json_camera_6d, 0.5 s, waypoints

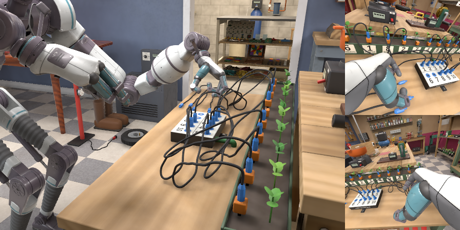R -147 -44 695, 39 52 76, 81 20 -56, 50, tips 21 9 154, 21 106 155, 9 55 93. L 126 -73 1145, -35 90 -25, -92 -28 29, 25, tips 24 -26 134, 25 -88 135, 9 -54 93. Base. Camera 409, 0 -93 -37
{"right": {"position": [-0.147, -0.044, 0.695], "rotation": [0.444, -0.830, 0.338, 0.806, 0.205, -0.556], "gripper": 0.050, "thumb": [0.021, 0.009, 0.154], "index": [0.021, 0.106, 0.155], "middle": [0.009, 0.055, 0.093]}, "left": {"position": [0.126, -0.073, 1.145], "rotation": [-0.192, -0.330, -0.924, -0.916, -0.276, 0.290], "gripper": 0.025, "thumb": [0.024, -0.026, 0.134], "index": [0.025, -0.088, 0.135], "middle": [0.009, -0.054, 0.093]}, "base": [0.000, 0.000, 0.000]}

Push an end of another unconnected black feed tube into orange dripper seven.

{"right": {"position": [-0.147, -0.044, 0.694], "rotation": [0.443, -0.830, 0.338, 0.806, 0.205, -0.555], "gripper": 0.050, "thumb": [0.022, 0.009, 0.153], "index": [0.021, 0.106, 0.155], "middle": [0.009, 0.055, 0.092]}, "left": {"position": [0.144, -0.058, 1.143], "rotation": [-0.464, -0.380, -0.800, -0.778, -0.256, 0.574], "gripper": 0.020, "thumb": [0.024, -0.028, 0.134], "index": [0.025, -0.084, 0.135], "middle": [0.008, -0.054, 0.093]}, "base": [0.000, 0.000, 0.000]}
